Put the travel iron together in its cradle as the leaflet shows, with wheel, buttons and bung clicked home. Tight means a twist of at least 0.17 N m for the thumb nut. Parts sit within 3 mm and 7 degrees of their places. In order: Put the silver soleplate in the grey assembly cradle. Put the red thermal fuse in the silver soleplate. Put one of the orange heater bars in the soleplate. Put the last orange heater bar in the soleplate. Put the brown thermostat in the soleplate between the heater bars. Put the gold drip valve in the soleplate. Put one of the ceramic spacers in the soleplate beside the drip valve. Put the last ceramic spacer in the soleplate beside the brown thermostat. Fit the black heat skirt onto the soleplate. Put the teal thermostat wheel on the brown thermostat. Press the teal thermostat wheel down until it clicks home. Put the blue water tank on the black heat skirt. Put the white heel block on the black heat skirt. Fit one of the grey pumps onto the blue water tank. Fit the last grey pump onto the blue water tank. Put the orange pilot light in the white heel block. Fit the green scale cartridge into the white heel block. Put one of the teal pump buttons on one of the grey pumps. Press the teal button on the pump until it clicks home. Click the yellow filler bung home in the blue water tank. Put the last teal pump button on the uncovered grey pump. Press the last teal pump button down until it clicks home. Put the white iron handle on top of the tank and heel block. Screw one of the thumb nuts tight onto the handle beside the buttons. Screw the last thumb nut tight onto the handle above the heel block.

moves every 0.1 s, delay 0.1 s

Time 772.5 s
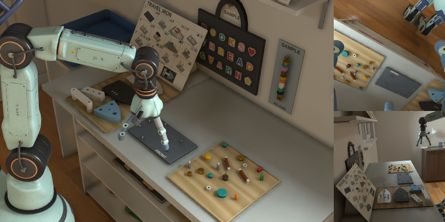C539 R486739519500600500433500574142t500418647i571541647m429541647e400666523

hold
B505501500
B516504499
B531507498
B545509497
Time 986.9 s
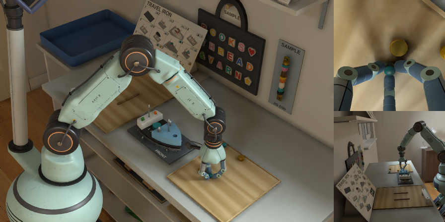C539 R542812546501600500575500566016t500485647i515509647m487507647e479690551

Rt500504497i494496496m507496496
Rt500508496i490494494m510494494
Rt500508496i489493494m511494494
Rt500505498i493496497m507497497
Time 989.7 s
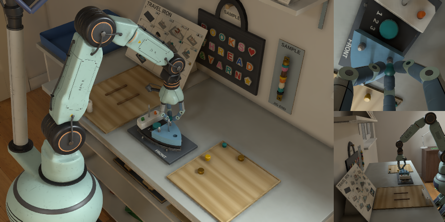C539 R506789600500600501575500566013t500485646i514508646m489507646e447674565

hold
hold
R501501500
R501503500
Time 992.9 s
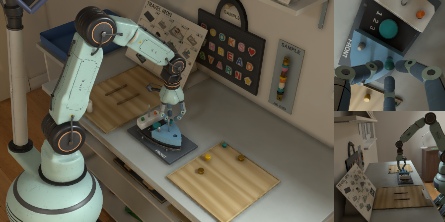C539 R506789600499600501575500566018t500483647i515509647m485509646e447674565

Rt500505500i495497500m504497500
Rt500505500m504497500
Rt500505500i495498500m504497500
Rt500505500i495497500m504497500
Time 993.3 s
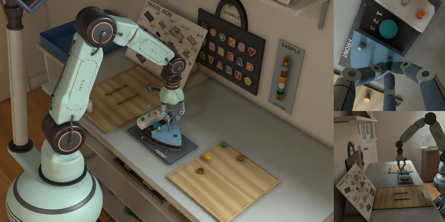C539 R506789600499600501575500566006t500489647i510506647m490506647e447674565

Rt500505500i495497500m504498500
Rt500504500i495497500m505498500
Rt500503498i495497497m504498498
R499501501t500506497i493496496m506496496
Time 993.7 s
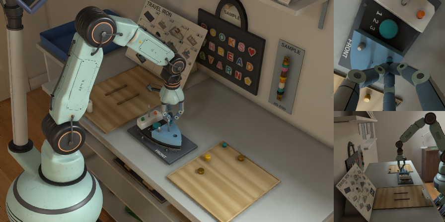C539 R506789600499600501575500566000t500493647i506504648m493504647e447674565

R499502502499501499500i493496496m507496496
R499505502
R500507501500500499500
R501509500t500508496i490494494m509495495
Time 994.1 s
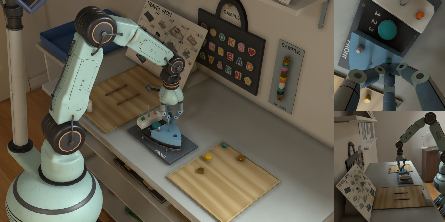C539 R506790601500600501576499565000t500493647i506504648m493504647e447674566

R500511500
R500512500
Rt500507497
hold
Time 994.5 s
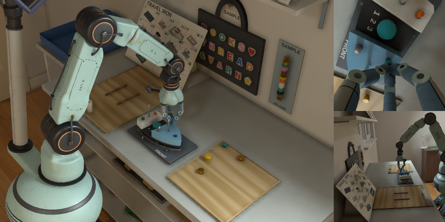C539 R507790601501600501576499565000t500494646i506505648m493505647e448674566

hold
R499508500t500505498i492494495m508495496
R499504500t500500499i497497497m502498498
R499500499t500494500i504501499m497501499
R499495499t500492500i506502499m495502500
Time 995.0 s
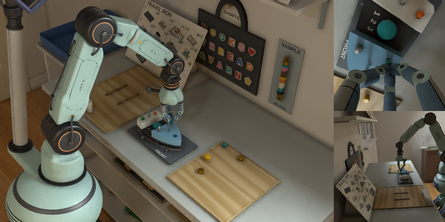C539 R506790601500600501576499565001t500492647i507504647m493505646e447674566

R499489499m495503500
R499487499
R500491500m498501500
hold
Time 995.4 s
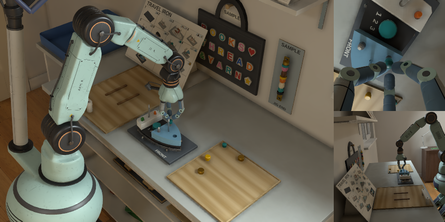C539 R506786601500600501576499565012t500486647i512507646m488507646e445673564

hold
hold
R500492500t500494500i505503500m495503500
R501483499t500491500i508505500m492504500
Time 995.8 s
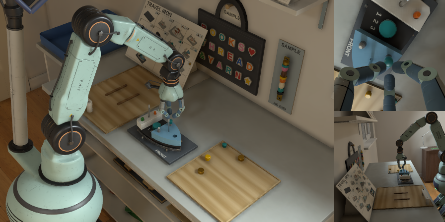C539 R506785601500600501576500565013t500486647i512507646m488507647e444673564

R506479494m493504500
R514482488
R524498478
R533515471
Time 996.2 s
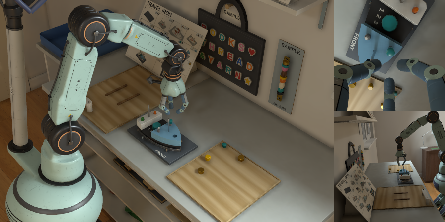C539 R510778597500600501576499565030t500477647i520511646m480511646e444672562

R539526466
R540530464
R540532463
R539532464
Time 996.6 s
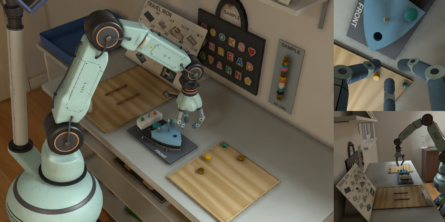C539 R527789582500600501576500565030t500477647i520512646m480512647e460679562

R534531469
R527529476
R517522485
R508514493
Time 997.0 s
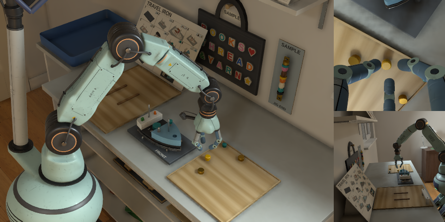C539 R540802569500600501576500565030t500477647i520512646m480512647e473687560

R502507498
hold
hold
hold
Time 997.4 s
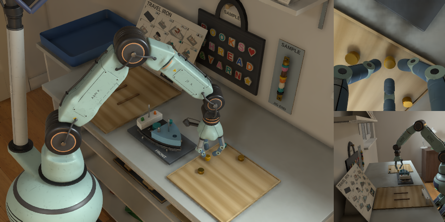C539 R541804568500600501576499565030t500477647i520512646m480512647e474688560

R500505501
R500510501499499499500
R500513501
R500511501
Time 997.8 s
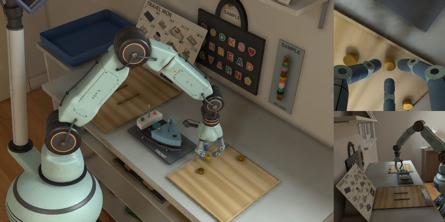C539 R541808569501600500575499566030t500477647i520512646m480512647e475689561

R500507500
hold
hold
hold
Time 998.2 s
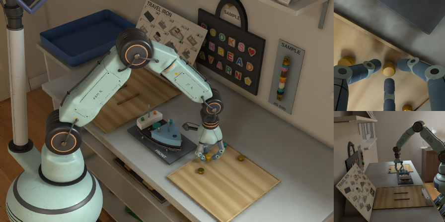C539 R541810569501600500575499566030t500477647i520512646m480512647e476690561

Rt500505500i496498500m504498500
hold
Rt500505500i496498500m504498500
Rt500505500i496498500m504497500
Ri496498500m504497500
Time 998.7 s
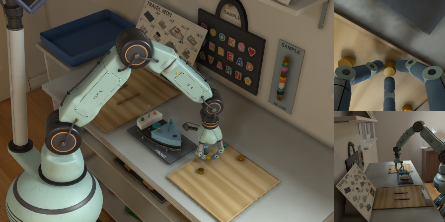C539 R541810569501600500575499566020t500483647i516509647m484509647e476690561

Rt500502499i497498499m503498499
Rt500506496i492495495m508495495
Rt500510494i488493492m513493492
Ri488493493m513493492
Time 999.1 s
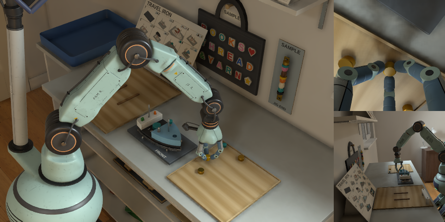C539 R541810569501600500575499566017t500484646i514508646m486508646e476690561

Rm512493493
Rt500509496
hold
hold
R499492501
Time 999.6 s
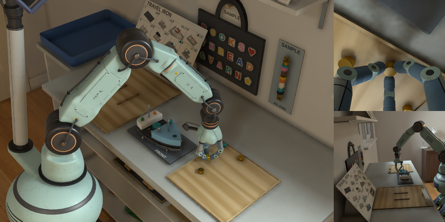C539 R541810569501600500575499566016t500484646i514508646m486508646e476690561

R496483502
R485475507
R473470514
R459472520
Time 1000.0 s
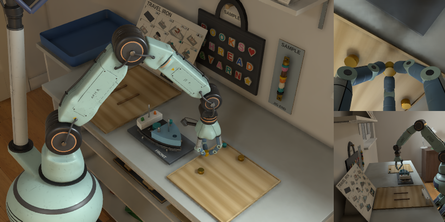C539 R537802571501600500575499566016t500484646i514508646m486508646e467683561

R450478525
R450484525500501500500
R456488521
R470494515
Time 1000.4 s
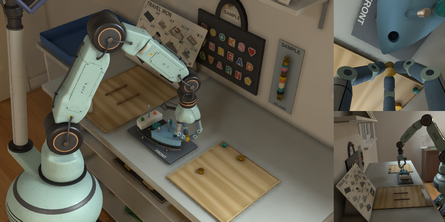C539 R517793581502600499576499565016t500484646i514508646m486508646e450674561

R483499509
hold
R499501501
hold
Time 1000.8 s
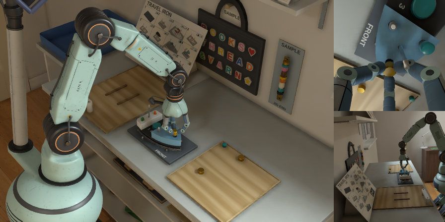C539 R510792584502600499576499565016t500484646i514508646m486508646e447673561

hold
R500502500t500512494i485492491m515491491
R500505500501500501500t500520489i476486484m524486483
R500506499t500524486i471484479m529483478
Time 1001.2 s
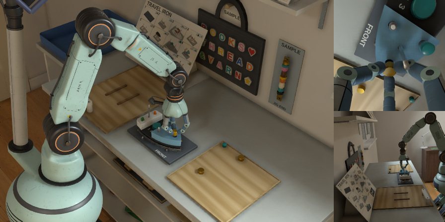C539 R510793584501600500576499565015t500485645i514508645m486508646e448673562

R501505499i472484479
R500507499t500517490i476488483m525487482
R500510499t500519488i474486480m527486479
R500511499
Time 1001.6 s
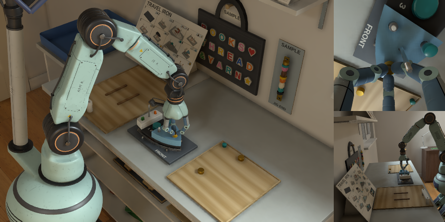C539 R510794584501600501576499565009t500489644i512505644m488506644e449674562

R500514499
R500514499m527485479
R500516500
hold
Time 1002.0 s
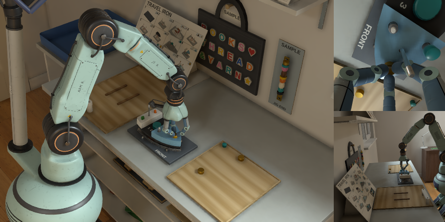C539 R510796584501600501576498565009t500490643i512506644m488507645e450674562

hold
R500511499
R500507500t500513493i479488486m521488485
R500504500t500509496i484491490m516490490
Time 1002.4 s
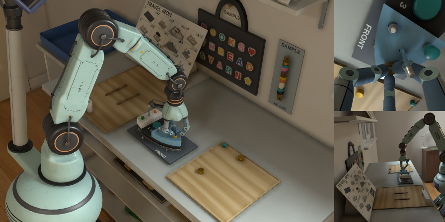C539 R510795584501600501576499565009t500490643i512506644m488507645e450674562

R499502501t500506498i487493493m513493493
R499502501t500504499i490495495m510494495
Rt500503499i492496496m508496496
Rt500502499i493497496m507496496
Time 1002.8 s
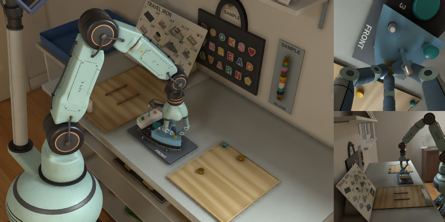C539 R510795584501600500576499565009t500490644i512506645m488506645e449674562

Rt500501500i495498497m506497497
R500502500t500504498i491496495m509495495
Rt500514492i479489485m522488485
R501501500501499500500t500524483i467482471m533481470
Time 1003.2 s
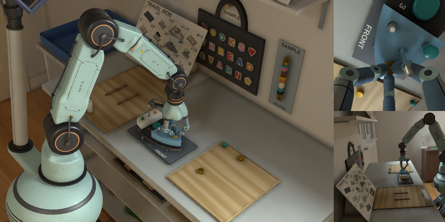C539 R510795584501600500576499565009t500490644i512506644m488506645e449674562

R502504500t500527480i465481466m535480465
R502507500500499500500
R501510500m536480465
R501514500
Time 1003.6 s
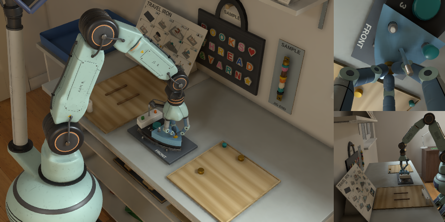C539 R511795584501600501575499566008t500490643i512506644m488506645e450674562

R500517500500500500500
R500519500
hold
R501519500
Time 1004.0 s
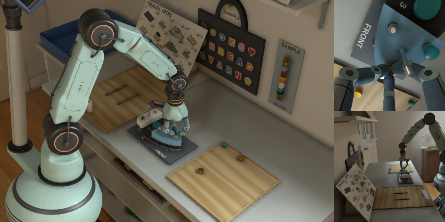C539 R511795584502600502575498566009t500490643i512506644m488506645e450674562

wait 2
R500516500t500522486i469483474m531482473
R500512500t500517490i475486481m526486480
R500507500t500511494i481490488m519489487
R500503500t500507497i487493493m514493492
R500501500t500505499i490495495m511494494
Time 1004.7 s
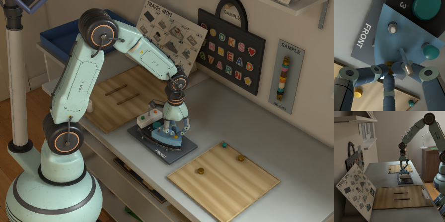C539 R511795585501600501575498566009t500490643i512506644m488506645e450674562

R499500501t500503499i492496496m509496495
R499500501t500502499i493497497m507497496
R500501500t500501499i494498497m506497497
Rt500501500i495498498
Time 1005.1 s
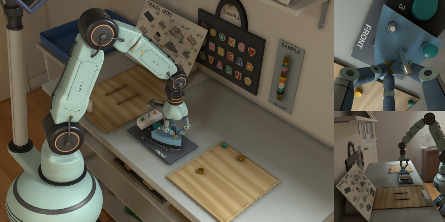C539 R510795585501600501575499566009t500489644i512506645m488506645e449674562

Ri496499498m505498498
Rt500500501m504498498
Rt500498501i498500499m502500499
Rt500493502i503503501m497502501
Rt500490503i506504502m494504502
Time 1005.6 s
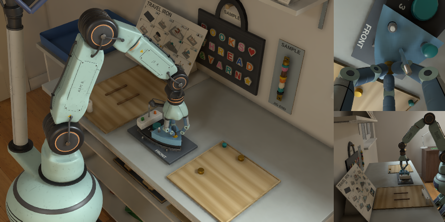C539 R510795585501600501575499566010t500488644i512506644m488506645e449674562

Ri507505502
Rt500495501i506504502
R500500500i503502501
R500497500i500500501
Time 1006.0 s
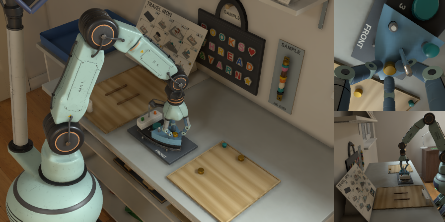C539 R510795585501600501575499566025t500479647i518511647m483510647e450674562

R500493500i499500500
R500492500
R500493500
R500495500
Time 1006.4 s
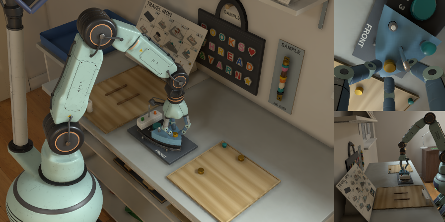C539 R510792585501600501575499566026t500479647i518511647m482510647e448673561

hold
hold
hold
R504497500i501500500m499501500
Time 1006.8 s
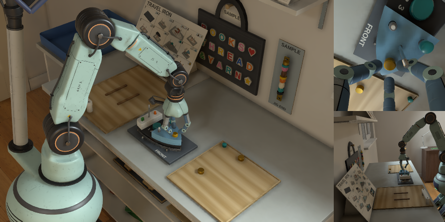C539 R510791585501600501575499566025t500479647i518511647m482510647e447673561

R510494501
R522497502
R536503502
R549512503
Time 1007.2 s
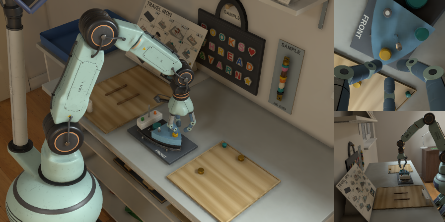C539 R520790585501600501575499566027t500479647i519511647m482511647e453676563

R556518504499501500500
R559521504
R558522504
R554522503
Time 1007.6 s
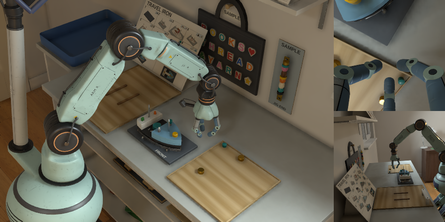C539 R544799587500600500575500566027t500479647i519511647m481511647e474690567

R547521503
R531516503
R517511501
R507505500
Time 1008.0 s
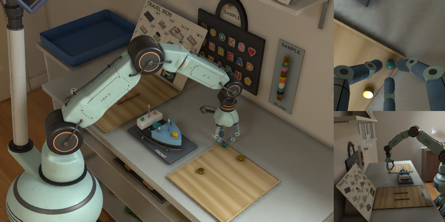C539 R559806587500600500575500566027t500479647i519511647m481511647e485702568

hold
hold
hold
R500506500
R499512500
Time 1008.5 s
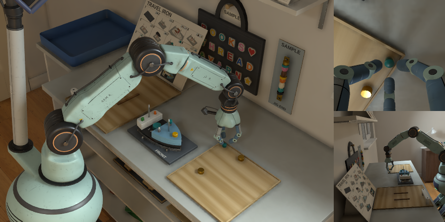C539 R559806587501600500575499566027t500479647i519511647m481511647e486702568

R499514501
R500513501
R500508500
hold
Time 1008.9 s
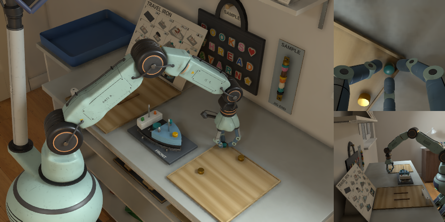C539 R559812588501600500575499566026t500479647i519510646m482510646e487704569

hold
hold
Rt500505500i496498500m504498500
hold
Rt500505500i496498500m504498500
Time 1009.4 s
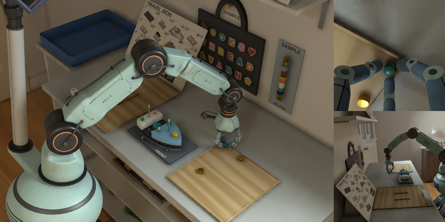C539 R559812588501600500575499566021t500482647i517510647m484510647e487704569

Rt500505500i496498500m504497500
Ri496498500m504498500
Rt500501499i498499499m502499499
Rt500504497i494497496m506497496
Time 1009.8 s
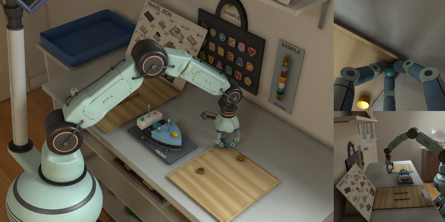C539 R559812588501600500575499566015t500485647i514508647m486508647e487704569

Rt500507496i491494494m510494494
Rt500508496i490494494m510494494
hold
Ri491495496
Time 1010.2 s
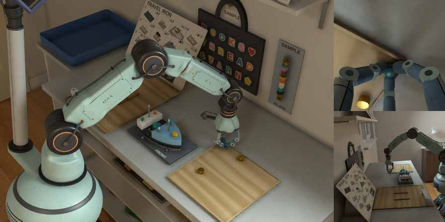C539 R559812588501600500575499566013t500486646i513507645m487507646e487704569

hold
hold
R495494500500501500500
R489487501500502500500
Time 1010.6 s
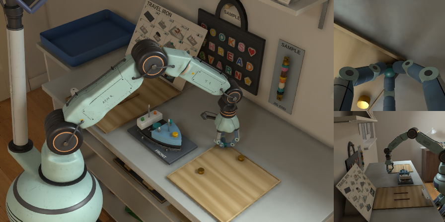C539 R558811588501600500576499565013t500486646i513507646m487507646e486703569

R476478502500504500500
R463471502500506500500
R453467502500507500500
R448467503500508501500
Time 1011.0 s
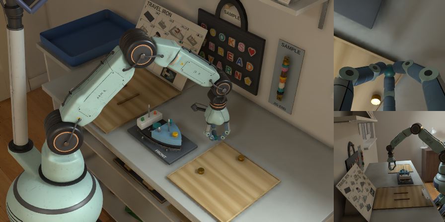C539 R544800589502600500581499559013t500486646i513507646m487507646e473690567

R446467503500509501500
R445466503499509501500
R445466502499508501500
R446467503500508501500
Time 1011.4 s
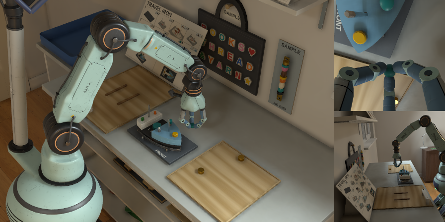C539 R521785590502600500588499548013t500486646i513507646m487507646e452675563

R447468503500509501500
R449472503500508501500
R458489502500507501500
R469508501500505502500
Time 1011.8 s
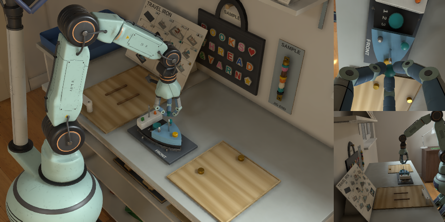C539 R499775591502600500593498538013t500486646i513507646m487507646e433668556

R483526501
R493535501500501501500
R498530501
R500518500
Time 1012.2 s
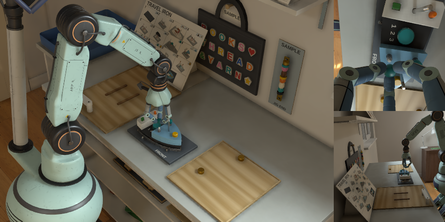C539 R495789592501600500594500535013t500486646i513507646m487507646e437669559

R500508499
hold
R500500500
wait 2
R500502500
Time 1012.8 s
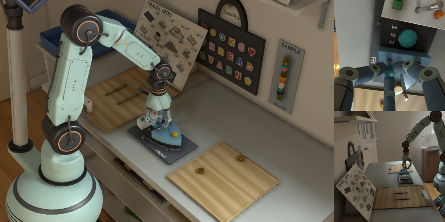C539 R495790591501600500594500535013t500486646i513507646m487507646e438670559

R500504500
R500505500
R500504500
R500503500
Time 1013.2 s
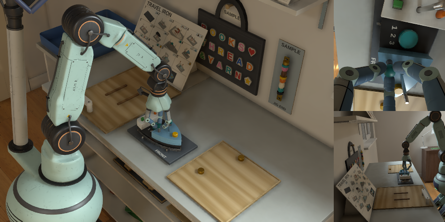C539 R495791591500600500594500535013t500486646i513507646m487507646e439670560

R500503500
R500503500
R500503500
Ri490495495m509495496
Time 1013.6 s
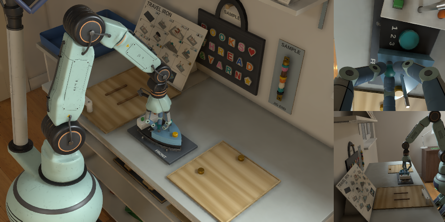C539 R495793591501600500594499535013t500486646i513507646m487507646e440670561

hold
hold
Rt500506497i492496496m507496496
Rt500502499i497498498m503498498
